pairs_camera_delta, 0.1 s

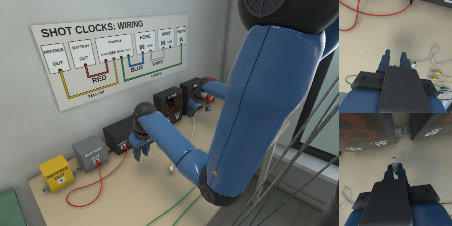R 125 9 1131, -24 68 69, 71 -36 61, 15. L -114 168 771, -16 75 64, 71 -37 60, 31. Base. Camera 640, -3 -87 -49

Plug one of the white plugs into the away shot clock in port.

R: position x=+2 y=+0 z=+2 grip=-15 | L: position x=+0 y=+0 z=+0 | base forward=+0 left=+0 turn_left=+0.0
